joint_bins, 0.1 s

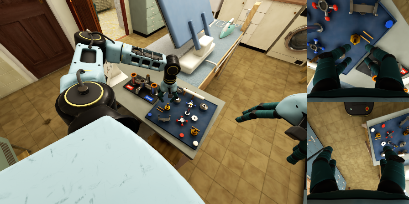R joints 107 21 -87 99 107 -96 -11, 411 -18 332, 0 0 -100, 0 100 0, 112, tips 19 -66 131, 19 66 131, -19 66 131, -19 -66 131. L joints 82 78 -100 112 81 -74 -2, 406 357 102, 0 0 -100, -80 60 1, 31, tips 19 23 131, 19 -23 131, -19 -24 131, -19 24 131. Torso joints 763. Base. Head 54 53. Camera 97 61 634, 35 48 -80, 81 -59 0

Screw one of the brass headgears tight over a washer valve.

128 128 128 128 128 128 128 255 128 128 128 128 128 128 128 128 128 128 128 128 126 126 128 128 126 129 143 71 128 128 128 128 128 128 128 128 128 128 128 128 128 128 128 128 128 128
